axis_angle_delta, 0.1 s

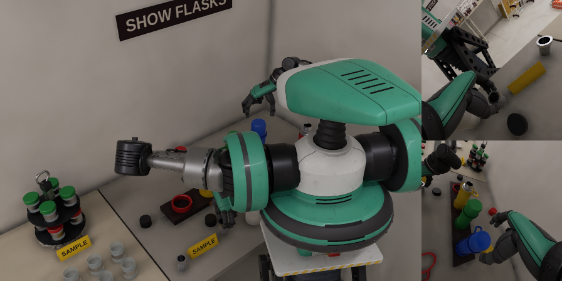R 541 35 272, 0 0 -100, 16 99 0, 77, tips 15 1 124, 24 92 126, 6 93 125, -10 40 66, -22 39 59. L 220 228 63, -1 0 -100, 93 37 -1, 28, tips 15 -23 124, 23 -66 125, 6 -66 125, -10 -40 64, -22 -39 58. Base. Camera -723 358 1116, 80 -8 -60, -13 -99 -3

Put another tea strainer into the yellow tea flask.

right position: 0.0 0.0 0.0; thumb: 0.0 0.1 0.0; index: 0.0 0.0 0.0; middle: 0.0 0.0 0.0; ring: 0.0 0.0 0.0; little: 0.1 0.0 -0.1
left position: 0.0 0.0 2.6; rotation: 0.20 -0.05 0.98 0.1; gripper: 1.2; thumb: 0.0 -0.7 -0.1; index: 0.0 0.3 -0.1; middle: 0.0 0.4 -0.1; ring: 0.0 0.0 -0.3; little: 0.1 0.0 -0.2
base: 0.0 0.0 0.0
